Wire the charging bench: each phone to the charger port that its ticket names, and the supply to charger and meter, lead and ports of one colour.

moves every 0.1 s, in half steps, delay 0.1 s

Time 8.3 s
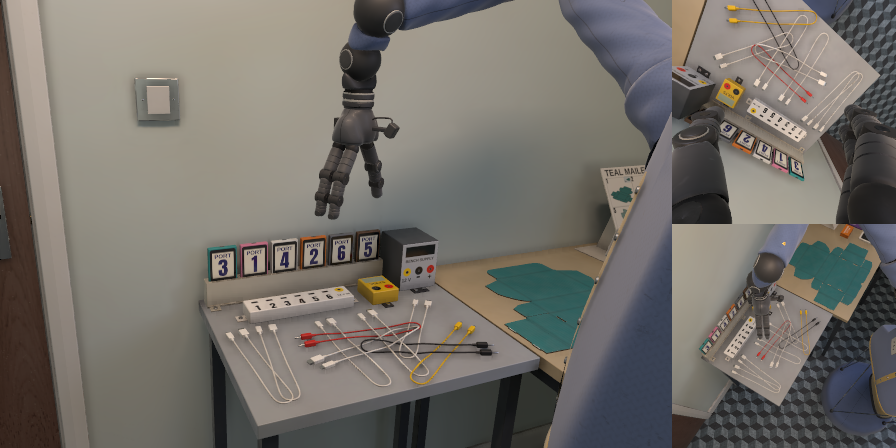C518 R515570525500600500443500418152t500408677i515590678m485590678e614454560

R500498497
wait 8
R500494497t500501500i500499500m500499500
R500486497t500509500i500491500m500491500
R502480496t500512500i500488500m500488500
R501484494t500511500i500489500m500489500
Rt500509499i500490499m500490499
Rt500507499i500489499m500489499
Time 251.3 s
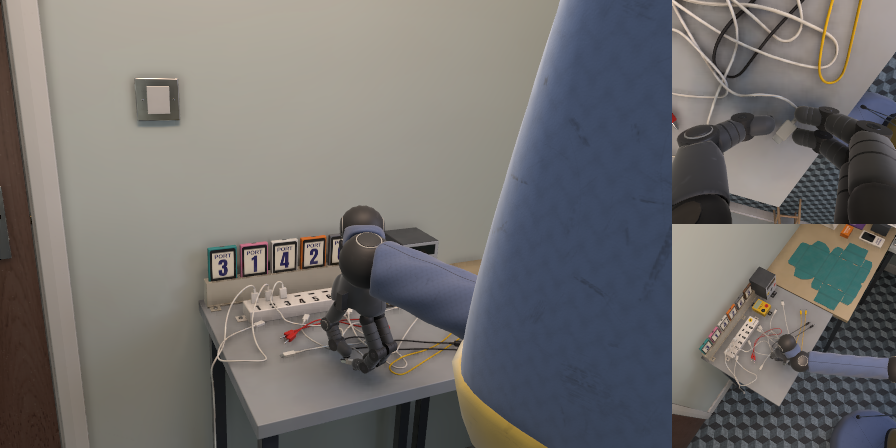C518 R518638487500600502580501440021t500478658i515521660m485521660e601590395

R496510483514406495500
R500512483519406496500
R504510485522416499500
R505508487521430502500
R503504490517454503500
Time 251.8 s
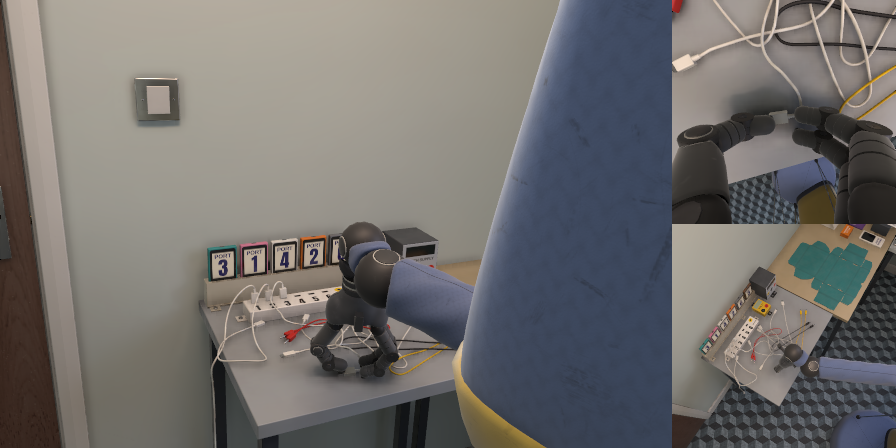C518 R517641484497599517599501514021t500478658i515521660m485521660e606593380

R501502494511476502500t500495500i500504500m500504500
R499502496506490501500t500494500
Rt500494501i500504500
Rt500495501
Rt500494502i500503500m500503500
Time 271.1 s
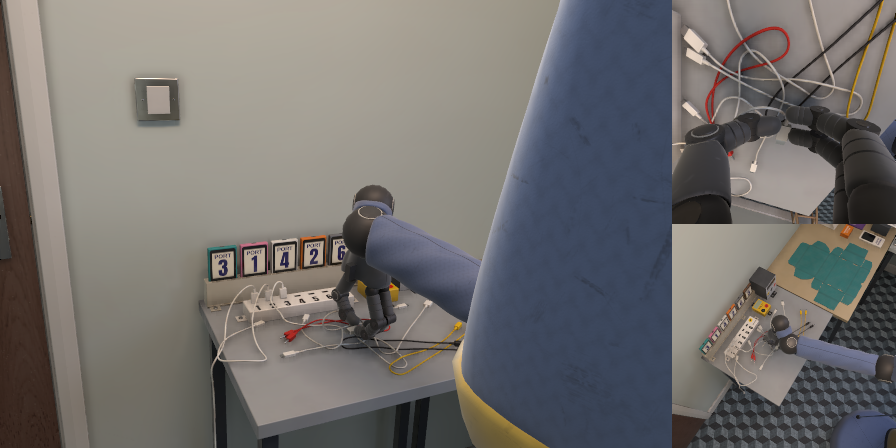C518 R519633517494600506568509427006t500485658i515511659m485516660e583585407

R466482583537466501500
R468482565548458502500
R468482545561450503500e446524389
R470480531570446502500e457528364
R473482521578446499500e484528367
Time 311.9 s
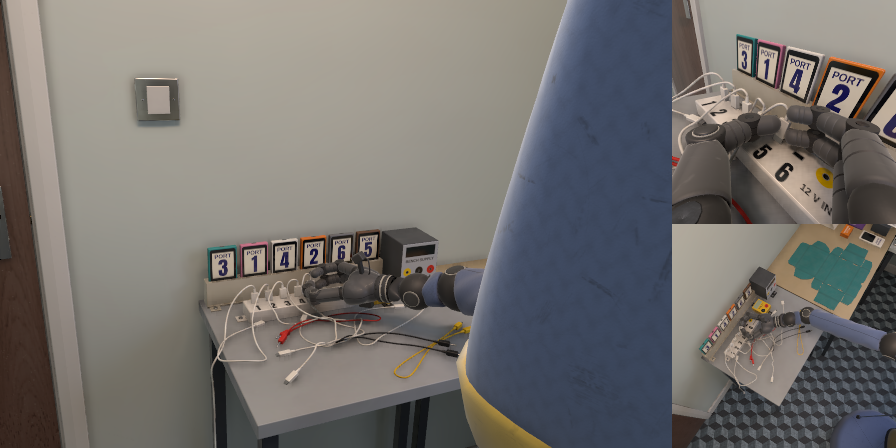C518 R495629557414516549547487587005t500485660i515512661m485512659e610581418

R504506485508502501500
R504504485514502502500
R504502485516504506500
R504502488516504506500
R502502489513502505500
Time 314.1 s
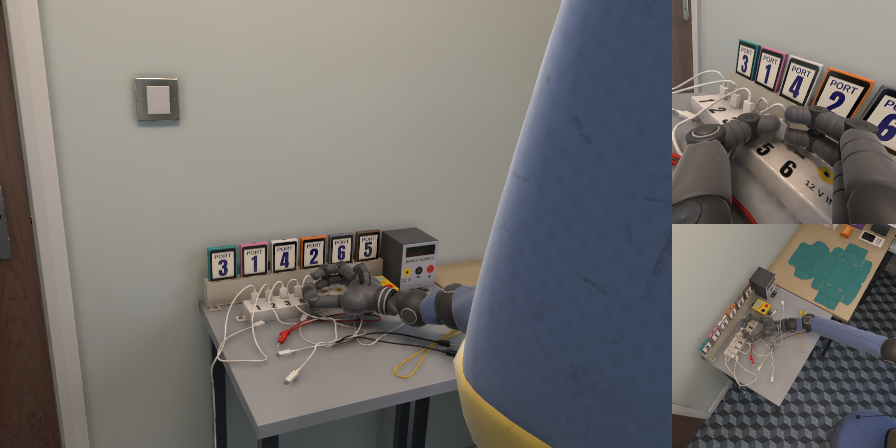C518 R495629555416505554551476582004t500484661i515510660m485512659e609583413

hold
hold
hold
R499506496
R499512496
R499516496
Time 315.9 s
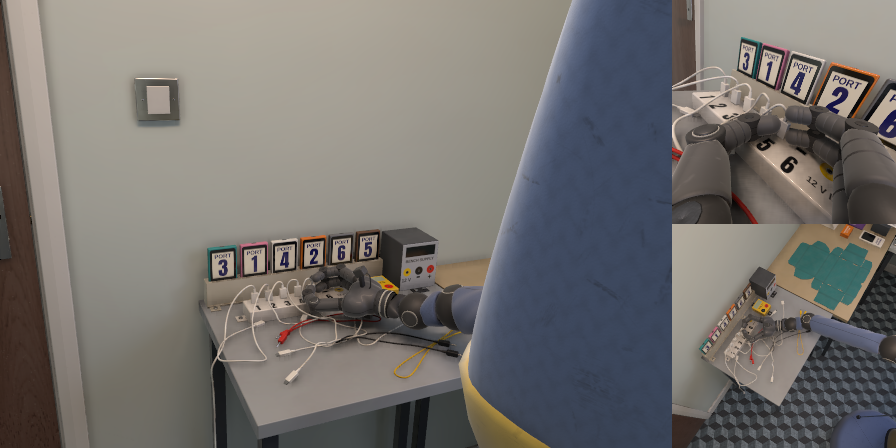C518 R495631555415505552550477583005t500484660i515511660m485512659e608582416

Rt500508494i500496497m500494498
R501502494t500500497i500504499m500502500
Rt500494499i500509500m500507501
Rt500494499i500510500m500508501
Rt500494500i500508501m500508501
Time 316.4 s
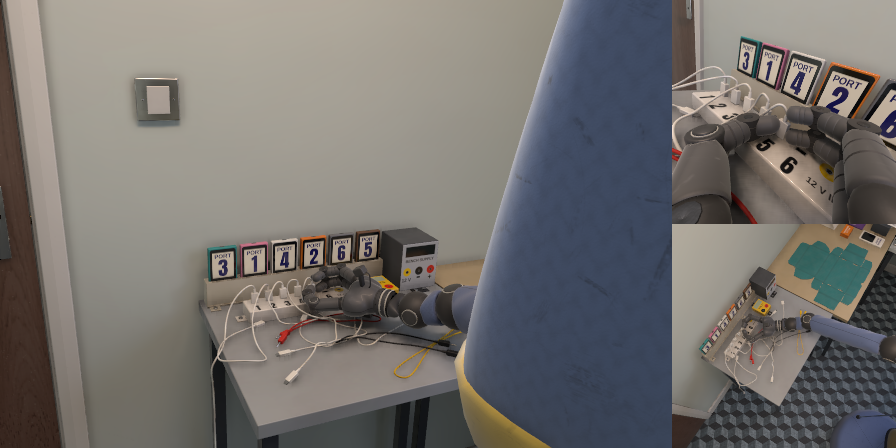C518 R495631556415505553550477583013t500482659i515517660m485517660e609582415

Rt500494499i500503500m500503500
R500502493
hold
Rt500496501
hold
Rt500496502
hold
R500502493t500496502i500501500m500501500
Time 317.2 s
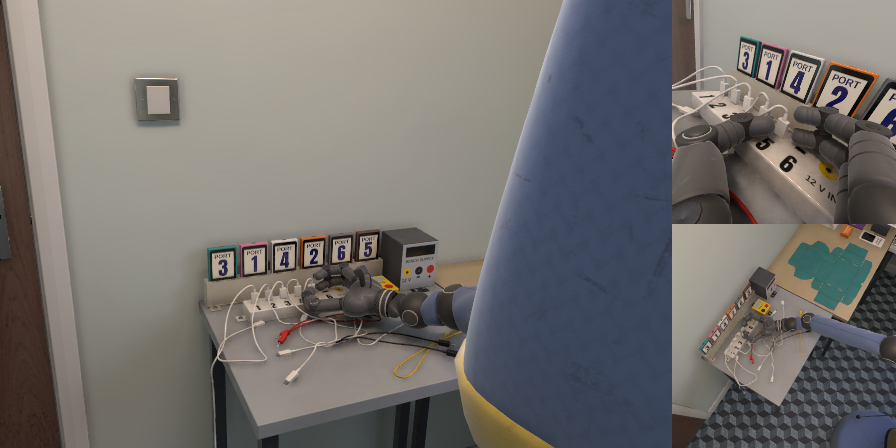C518 R495631556415505552550477583020t500478658i515520660m485521660e609582415

R503502490t500496502
R508502487t500496502
R520500481503500498500
R533496474502496496500
R543488474499476496500t500499501e550480536
R545482478496454498500t500502500
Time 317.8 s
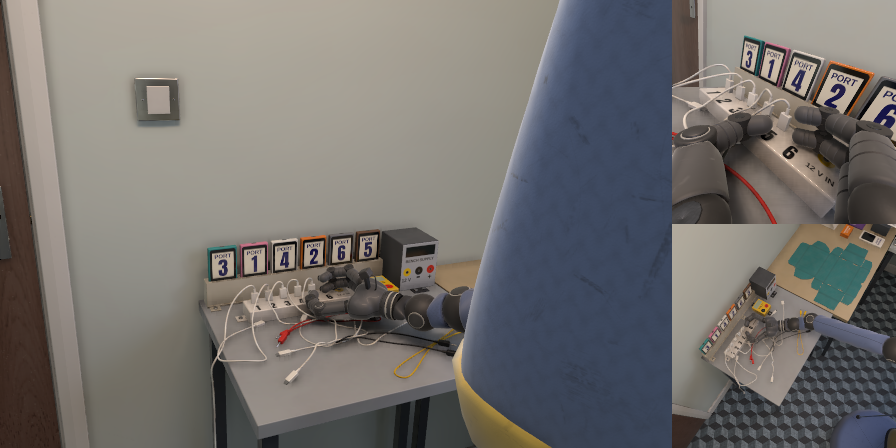C518 R500631551414507550548476585025t500474660i515521660m485521660e616583414

R541478485498448497500t500503499
R532480490501454492500t500503499
R520480490505460489500
R517478490507460490500
R517480490509460489500
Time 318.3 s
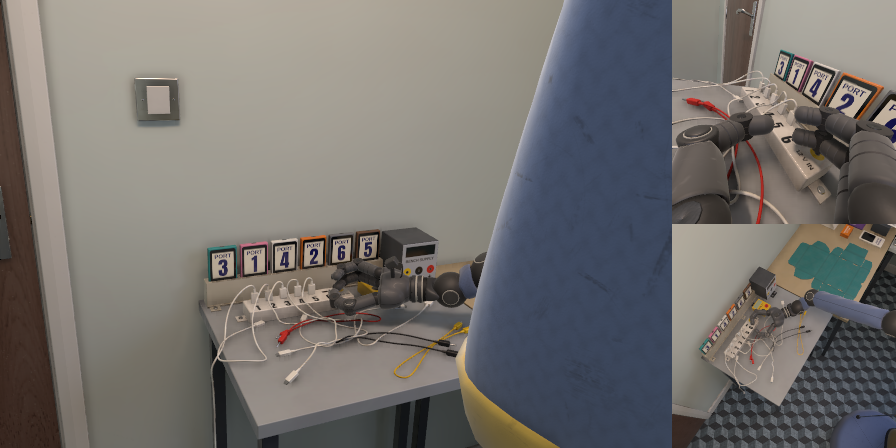C518 R507627547402512515511474596022t500477659i515521660m485521660e625565442

R521474492514458482500
R527466490527448469500
R539456492542442455500
R552456497551446444500
R560464499555452436500
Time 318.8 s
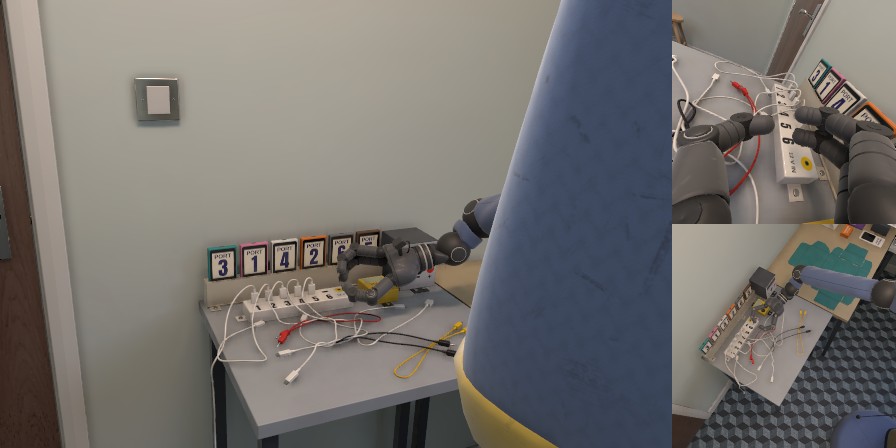C518 R515621545409538481464456582022t500477659i515521660m485521660e629538467

R567470508554458435500
R571478523548462434500
R576486534540468435500
R578490538532476435500
R586494542523490439500
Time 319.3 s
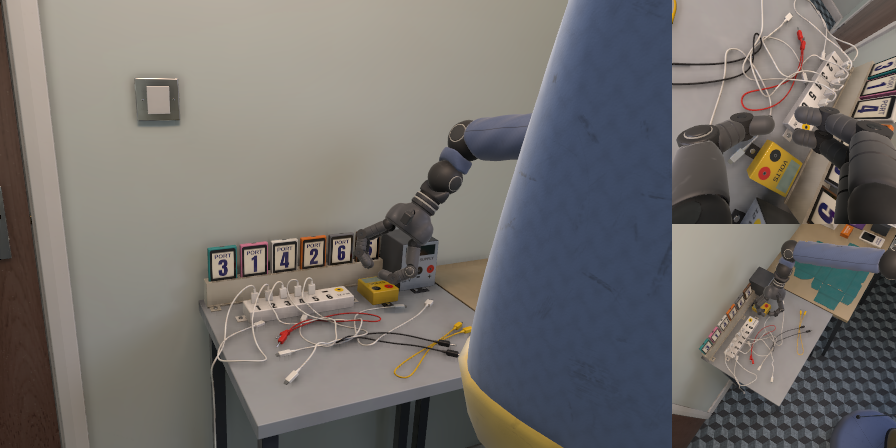C518 R536618552458589486415467542022t500477659i515521660m485521660e636517479

R591498541519506444500
R597504544516520450500
R595510540513526456500
R582514535510516469500
R564516528507502478500
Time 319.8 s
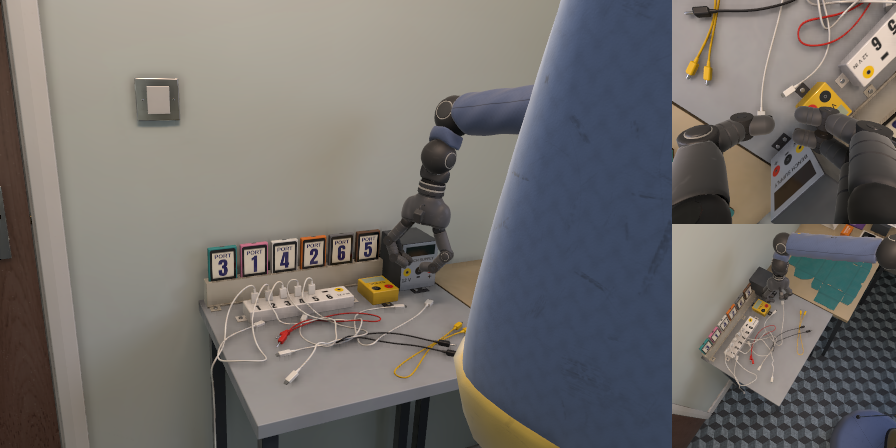C518 R559621562493600499414494550022t500477659i515521660m485521660e633510483

R543512519504492488500
R523506511502490496500
R508502501502494499500
R503498498
hold
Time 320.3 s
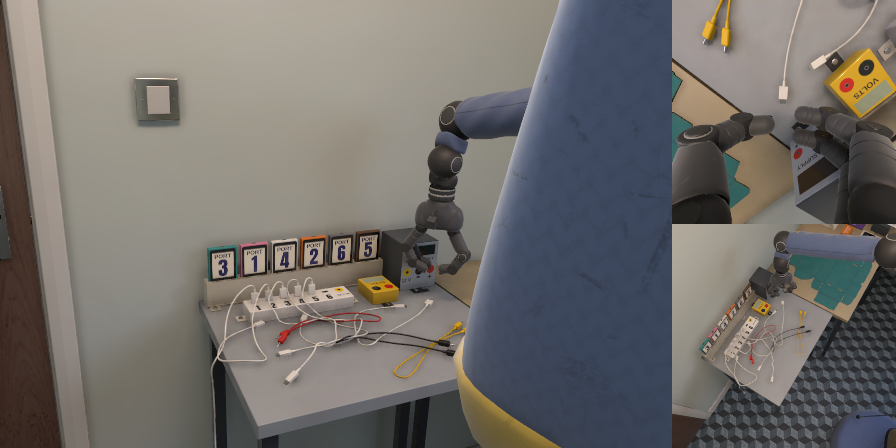C518 R567624566500600501411499546022t500477659i515521660m485522660e632510483

hold
hold
R494508485
R489522474500502500500
R486540463
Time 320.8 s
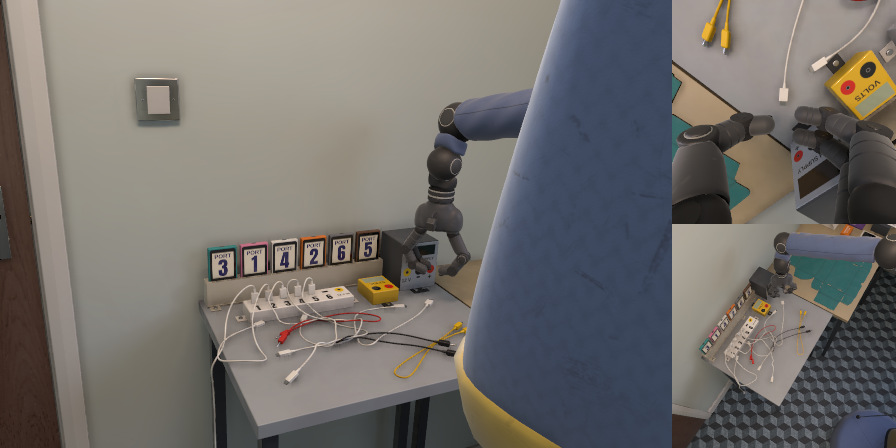C518 R566626564500600501411500546022t500477659i515521660m485522660e632511483

R483550463500502500500
R488562469
R493562480
R497548490500500500500
R499526496
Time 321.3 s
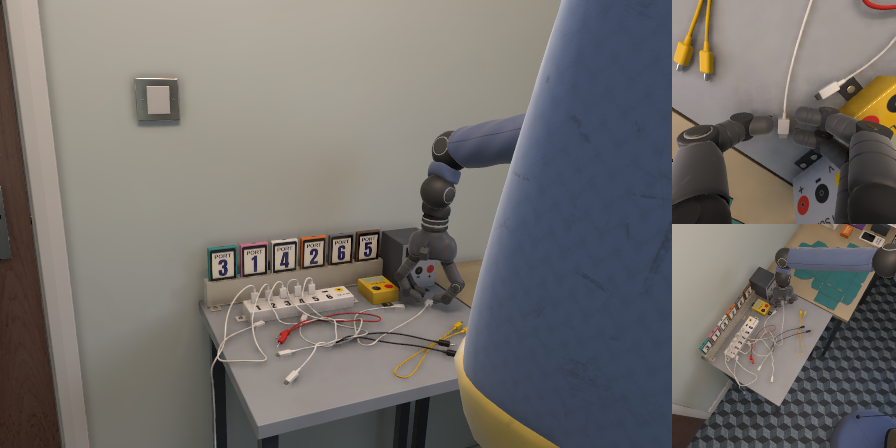C518 R564642558500600500412500547022t500477659i515521660m485522660e629519480

R498508497
R499502496
hold
hold
Rm500499500
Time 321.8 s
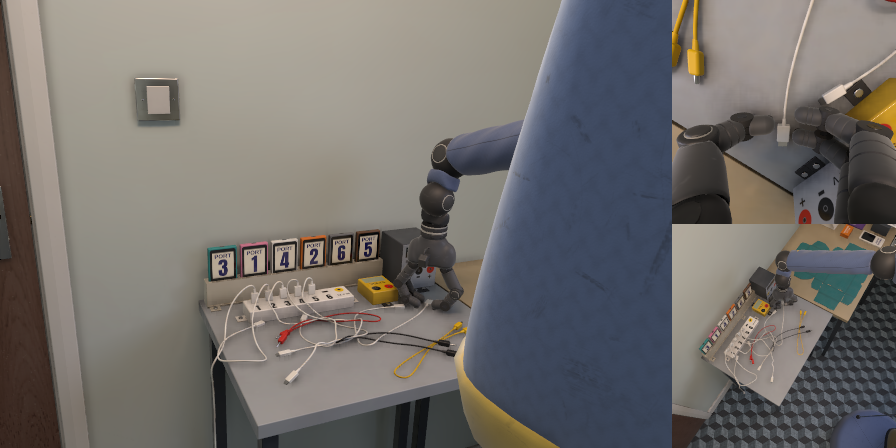C518 R563643558500600500412500547021t500478659i515521660m485521660e628519479

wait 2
R500500497i500499500
R500504497
hold
R502506496i500500501
Rt500505501i500496501m500496501
R502508496
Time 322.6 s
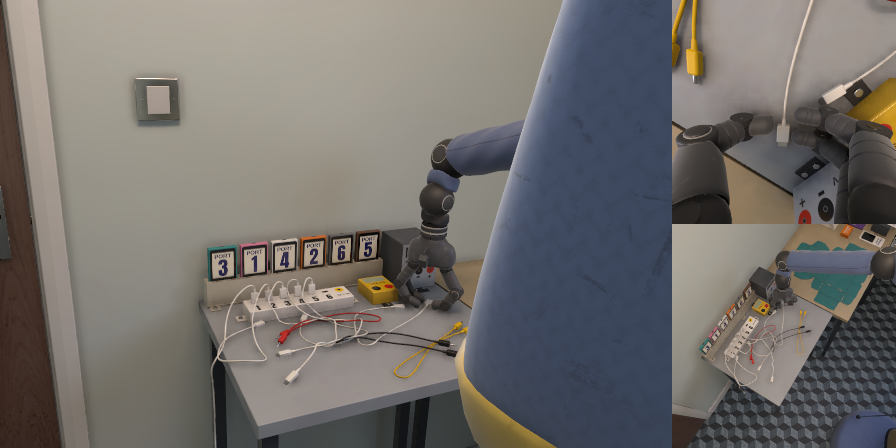C518 R563643558500600500412500547020t500478658i515520660m485520660e628519479

Ri500496501m500496501
Rt500503500i500496500m500497500
Rt500501499i500498499m500498499
R501506494t500504497i500496498m500495498
R501506494t500507496i500495497m500493497
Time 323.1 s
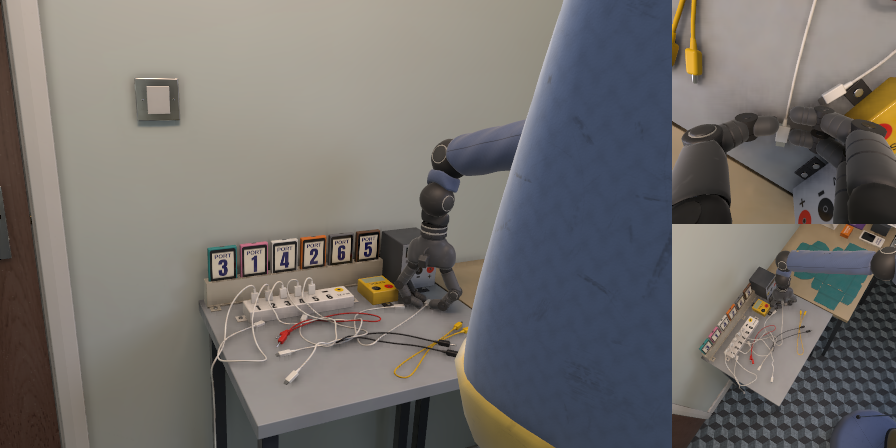C518 R563644559500600501412500547009t500483657i515515658m485516658e628520479

R501506494t500506497i500496498m500494498
Rt500507498i500496499m500493499
Rt500507497i500496499
R501506494
R501508494t500507497i500496499m500492498
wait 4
R501504494
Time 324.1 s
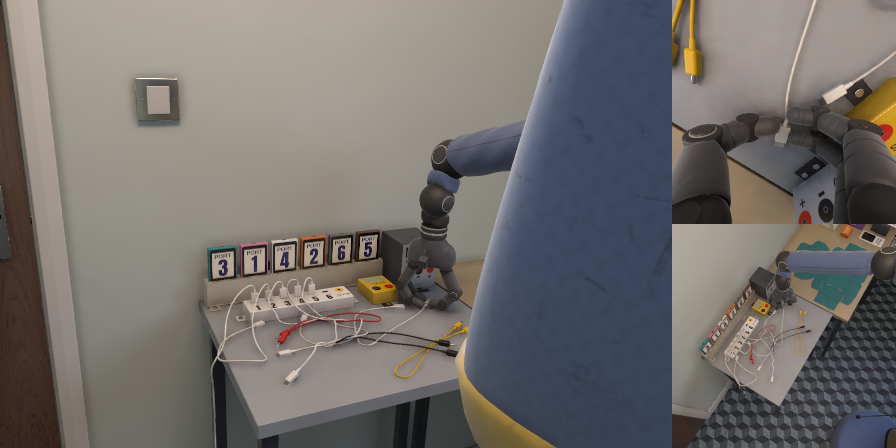C518 R563644558500600501412500547007t500484657i515512658m485516658e628520479

R501496494
R496484491497502500500
R490468485498506501500
R475456471497506507500t500508496i500496498m500491497
R461456456494506512500
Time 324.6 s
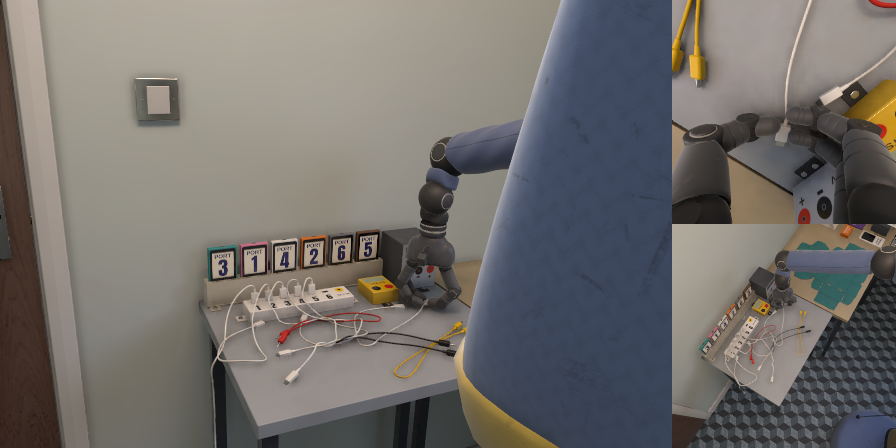C518 R562640557499600500413500549007t500484657i515511658m485516660e631518479

R443468440490508520500t500509496m500490496
R425478436487512524500i500496498
R411486441487514526500
R402486449488516531500i500495498
R403486464490520534500
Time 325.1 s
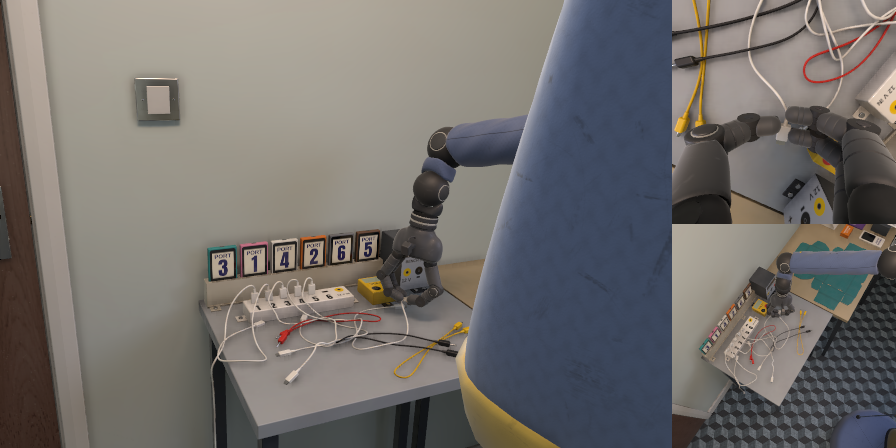C518 R543634543480598492419488558006t500485658i515511658m485516660e635523476

R408484477494526536500
R423484491497534541500
R440484501499540547500e558540454
R463484514499546554500e581526452
R476482522499552557500e590512453
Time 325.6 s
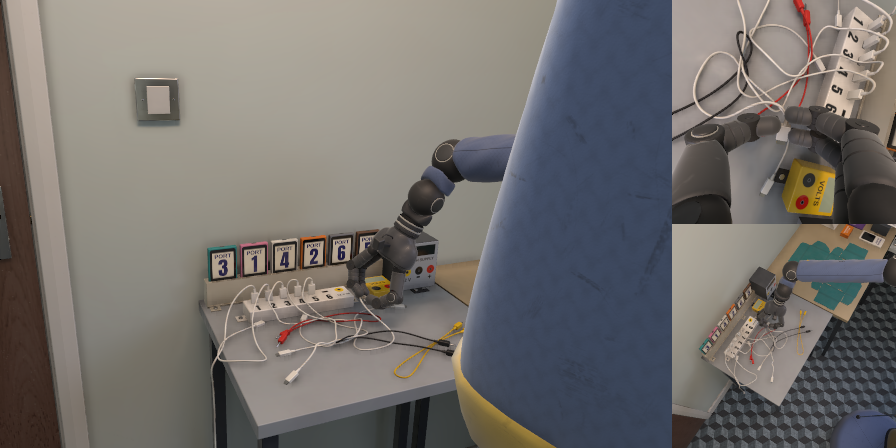C518 R522630540447585499446467578005t500485658i515510658m485516660e647531467

R484482526498556556500e583506458
R483482524497558554500e564510462
R481486521497560551500e544532454
R477488519498566548500e521566433
R474492516501568546500e496600415
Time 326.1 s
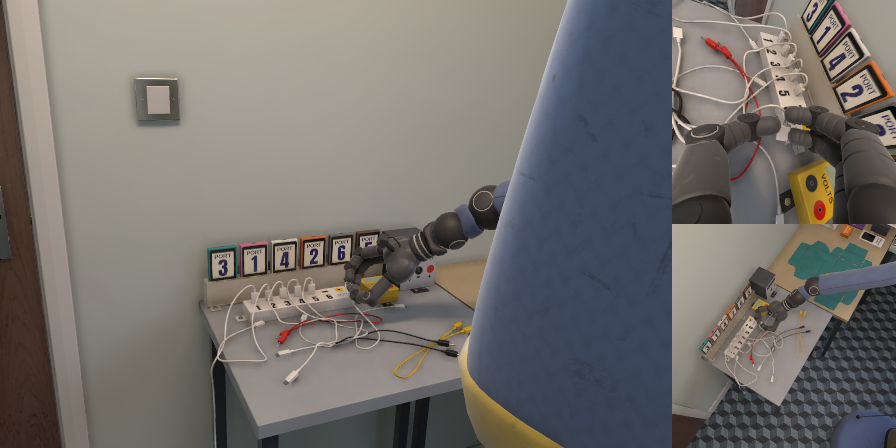C518 R514625548422552535515460591005t500485658i515510658m485516660e661537455

R474492516506570543500
R473496517506570540500e442616411
R473500517509568537500e415594440
R471502518517566534500e387580462
R468502518520560532500e361574471
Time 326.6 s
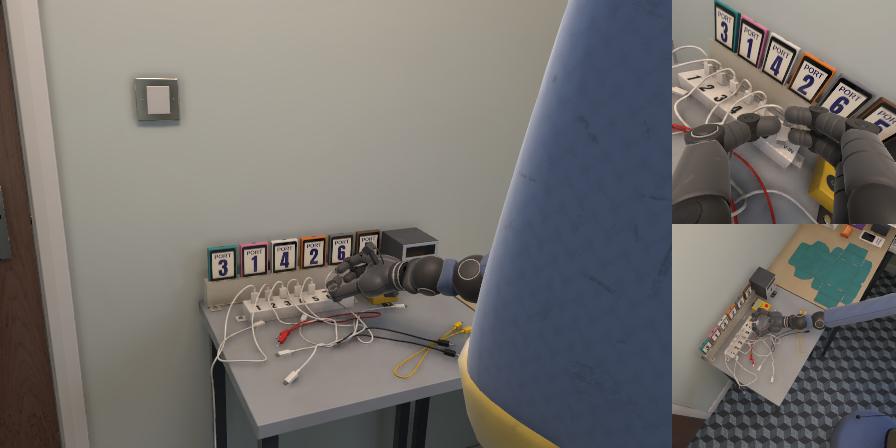C518 R509624554439527574568471567005t500485658i515510658m485516660e646561439

R470504516521546529500e359566468
R473504514520532525500e372556466
R483506510514518517500
R491504504510508507500
hold
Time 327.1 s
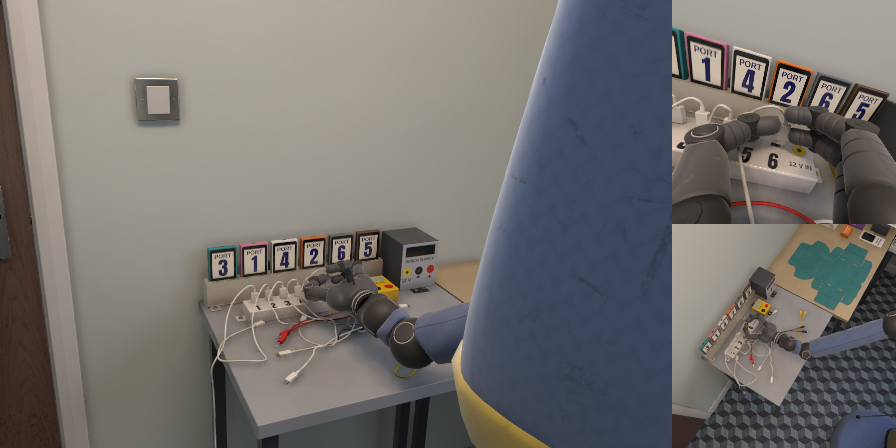C518 R503626559459505591589480541005t500485658i515510658m485516660e622572433

R499500498
hold
hold
hold
hold
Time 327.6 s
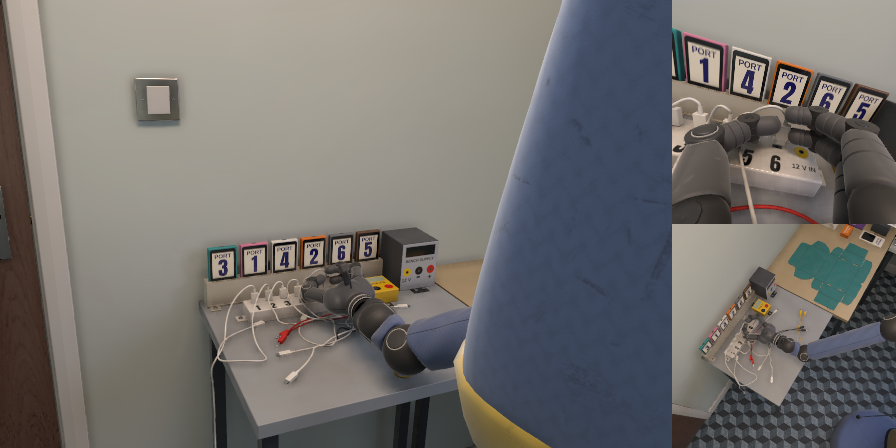C518 R502626559460503592590480540005t500485658i515510658m485516660e621572432

hold
R502496499
hold
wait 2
R500496500497496502500
R500494500491492504500
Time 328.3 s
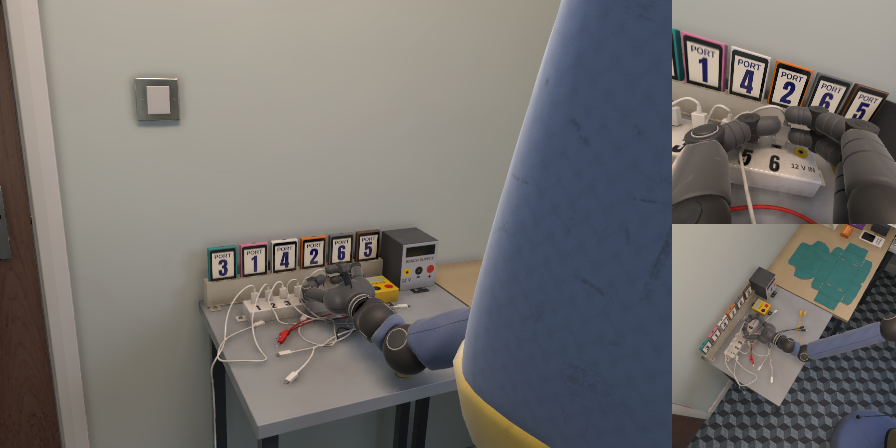C518 R503626559460504592589480540005t500485658i515510658m485516660e622572433

R500494500488490504500
R499494498490490503500
R500496500494494502500
R498500497
R498506497
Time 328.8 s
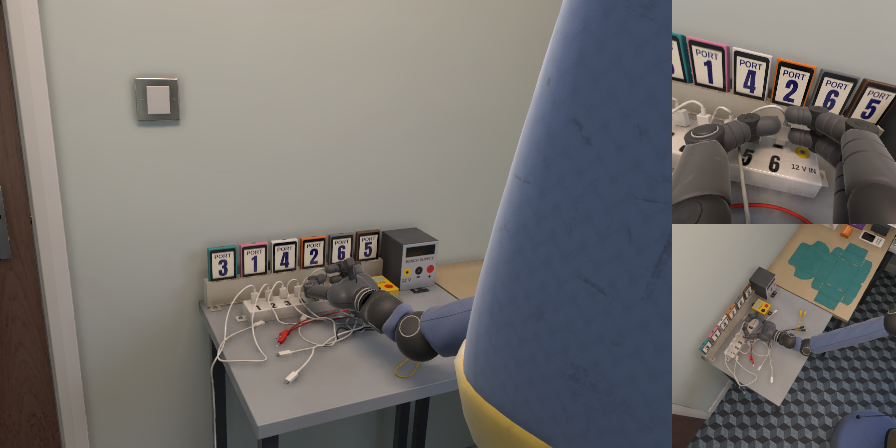C518 R502626559454509588587486547005t500485658i515510658m485516660e627570435

R500508497
R502504499
hold
hold
R499498498
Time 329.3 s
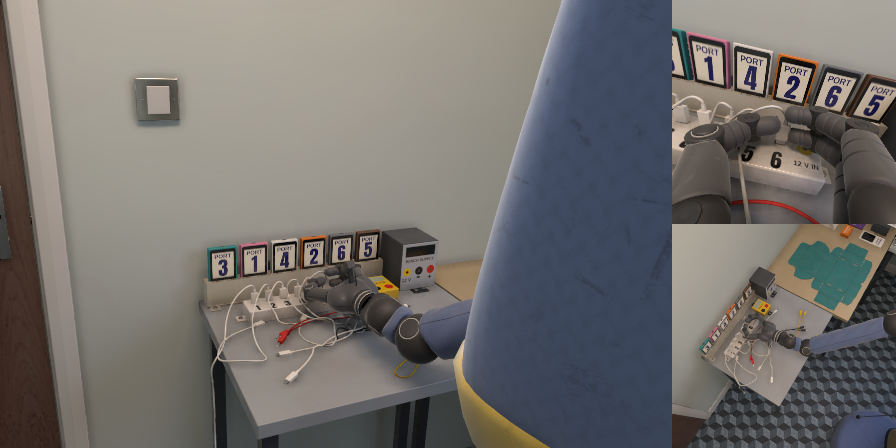C518 R502628559453509588587486547005t500485658i515510658m485516660e626570434

hold
R498498497
hold
R499498496
R502498496
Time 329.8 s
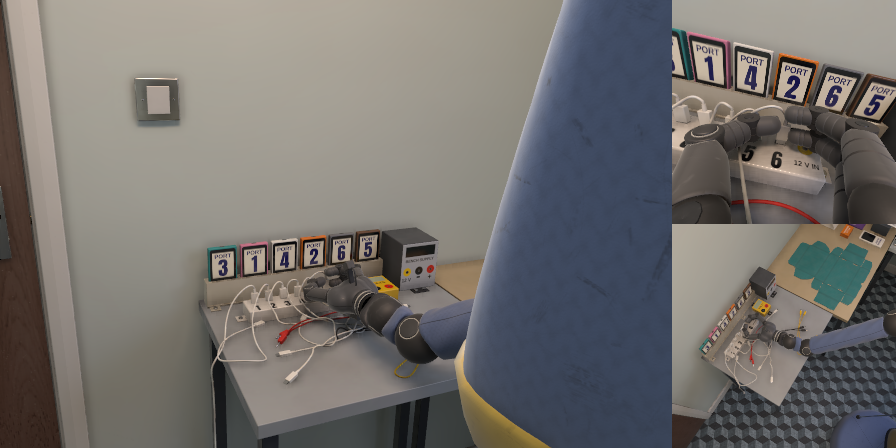C518 R502628559453509588587486547005t500485658i515510658m485516661e626570434

hold
R502498499
R500498500
hold
hold
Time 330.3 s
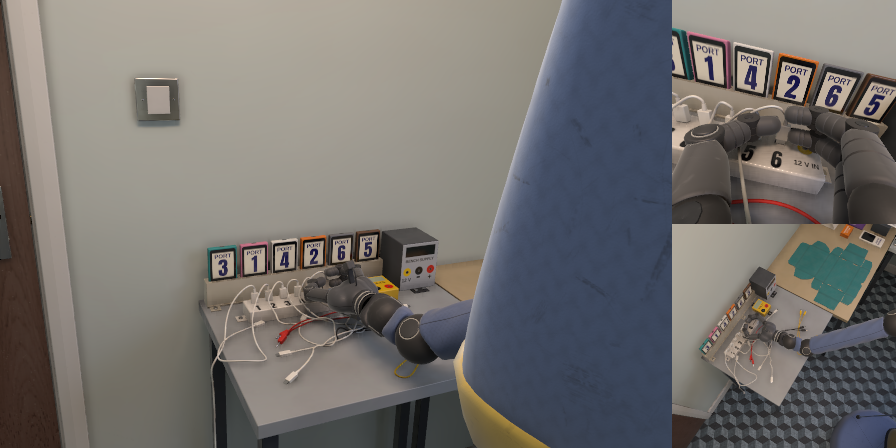C518 R502628559453509588587486547005t500485658i515510658m485516661e626570434

R499500498t500514492i500492496m500485493
R499506498t500518489i500489494m500482491
R500512497
R502516499t500518488i500489493m500481490
R500518500m500480490
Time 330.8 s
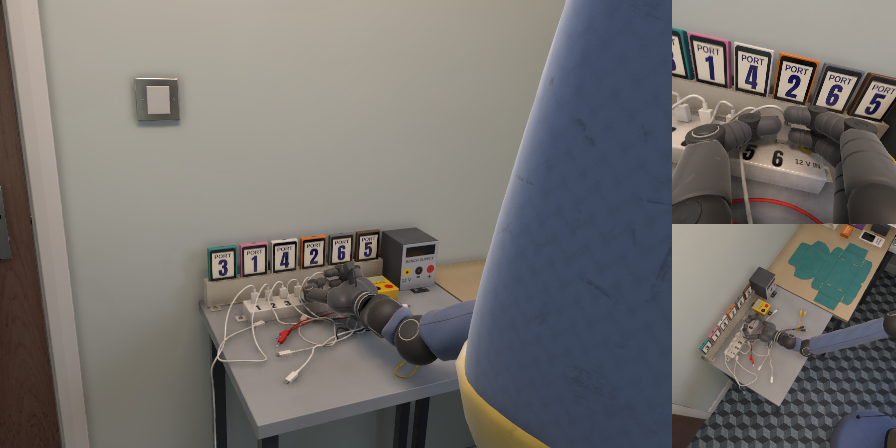C518 R502628559453509588587487548004t500486659i515509658m485516661e625571434

R500518500t500519488i500489494
R502518499
R501516502
R503514500
R503518500
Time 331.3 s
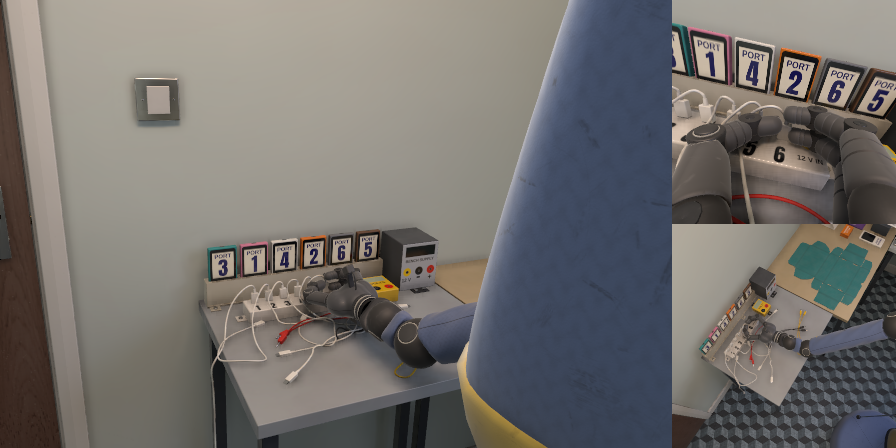C518 R502630559453509588587487548004t500486659i515508658m485516662e625571433

hold
hold
hold
R503510500
R503502500i500488493
R503500500t500512492i500493496m500485492
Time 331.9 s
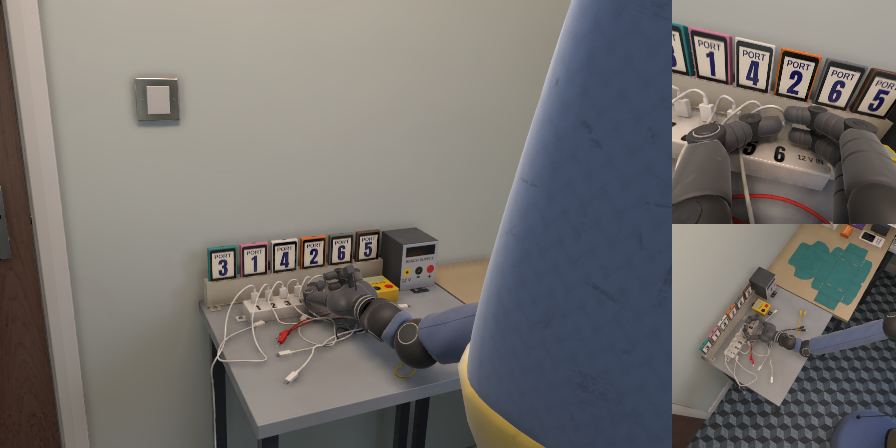C518 R502630559453509588587487548004t500486659i515509659m485516662e625571433

Rt500501497i500504499m500496496
Rt500493501i500510501m500503498
Rt500492501i500511501m500505498
Rt500492501i500510502
R499496498500500500500t500493501i500504501
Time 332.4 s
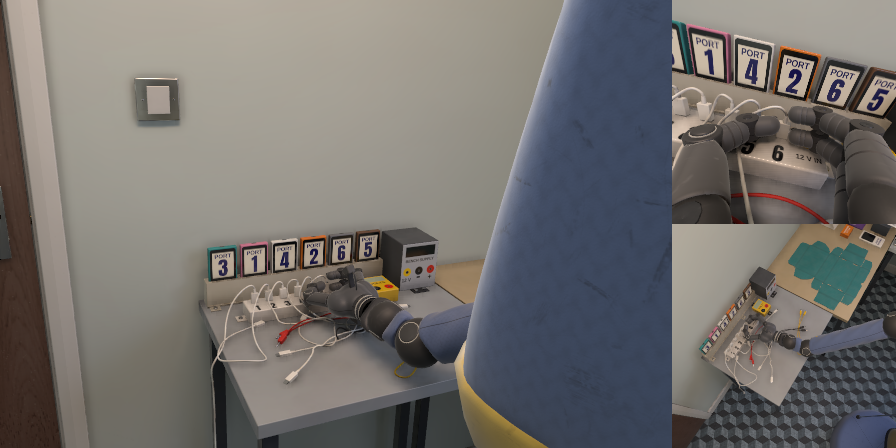C518 R503630559453510588587486548014t500482658i515518660m485519660e625571433

Rt500494501m500501500
Rt500494502
R496496498
Rt500496503
hold
Rt500496504
Rt500497503
R498496494t500501501i500498499m500499500
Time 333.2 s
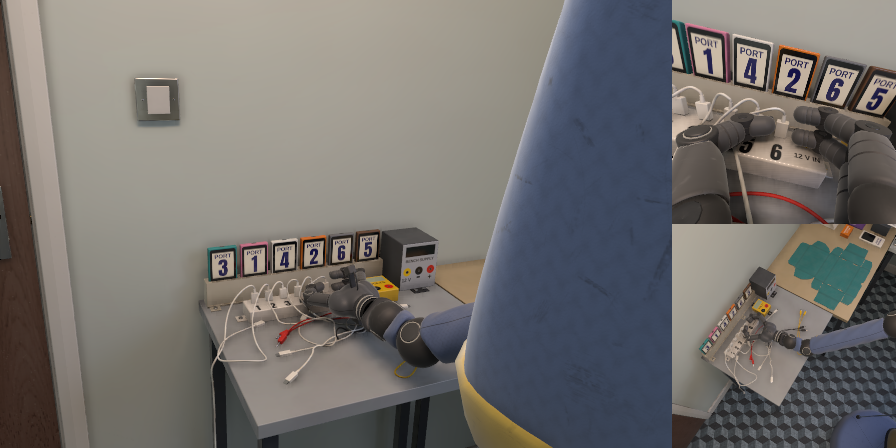C518 R503630559453510588587486548020t500478658i515520660m485521660e626571433

R502496489t500504499i500496498m500497499
R508494477500500497500t500507497i500494497m500494498
R518492463498498494500t500499501i500501501m500500501
R525486453492490489500e575472513
R530476452486480480500e605446531
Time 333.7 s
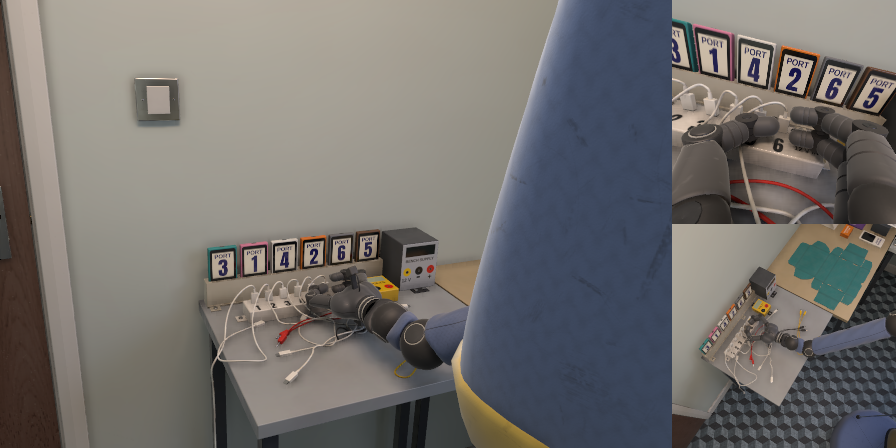C518 R505630554452513587586484549013t500482657i515517659m485518659e635569433

R530470459481470470500e616424545
R523468464479464463500e607406561
R518464470478462459500
R517464473479458453500
R519462474480456451500
